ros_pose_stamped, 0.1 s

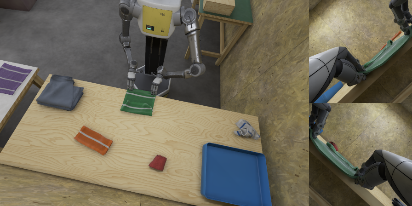R 521 -125 13, 76 -1 -65, 64 16 75, 0, tips 17 41 135, 25 54 136, 8 57 137, -11 51 132. L 524 75 14, 76 -1 -64, -63 19 -75, 0, tips 17 -43 134, 25 -56 136, 5 -55 137, -11 -51 131. Base. Camera 1150 115 1150, -43 -1 -90, -18 98 8
right_pose: {position: {x: 0.5210, y: -0.1254, z: 0.0135}, orientation: {x: 0.588, y: 0.691, z: 0.269, w: 0.323}}
right_gripper: {position: 0.0000}
right_thumb: {thumb_x: 0.0169, thumb_y: 0.0407, thumb_z: 0.1348}
right_index: {index_x: 0.0254, index_y: 0.0540, index_z: 0.1357}
right_middle: {middle_x: 0.0081, middle_y: 0.0569, middle_z: 0.1370}
right_ring: {ring_x: -0.0112, ring_y: 0.0514, ring_z: 0.1315}
left_pose: {position: {x: 0.5238, y: 0.0748, z: 0.0137}, orientation: {x: -0.574, y: 0.702, z: -0.271, w: 0.323}}
left_gripper: {position: 0.0000}
left_thumb: {thumb_x: 0.0173, thumb_y: -0.0432, thumb_z: 0.1342}
left_index: {index_x: 0.0255, index_y: -0.0561, index_z: 0.1362}
left_middle: {middle_x: 0.0052, middle_y: -0.0554, middle_z: 0.1369}
left_ring: {ring_x: -0.0114, ring_y: -0.0509, ring_z: 0.1314}
base: {forward: 0.0000, left: 0.0000, turn_left: 0.000}

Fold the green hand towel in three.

right_pose: {position: {x: 0.5233, y: -0.1269, z: 0.0271}, orientation: {x: 0.593, y: 0.697, z: 0.259, w: 0.310}}
right_thumb: {thumb_x: 0.0239, thumb_y: 0.0877, thumb_z: 0.1077}
right_index: {index_x: 0.0180, index_y: 0.0275, index_z: 0.1218}
right_middle: {middle_x: 0.0051, middle_y: 0.0380, middle_z: 0.1270}
right_ring: {ring_x: -0.0112, ring_y: 0.0508, ring_z: 0.1315}
left_pose: {position: {x: 0.5253, y: 0.0746, z: 0.0251}, orientation: {x: -0.585, y: 0.706, z: -0.258, w: 0.306}}
left_thumb: {thumb_x: 0.0231, thumb_y: -0.0872, thumb_z: 0.1085}
left_index: {index_x: 0.0182, index_y: -0.0282, index_z: 0.1214}
left_middle: {middle_x: 0.0051, middle_y: -0.0382, middle_z: 0.1264}
base: {forward: 0.0000, left: 0.0001, turn_left: 0.000}
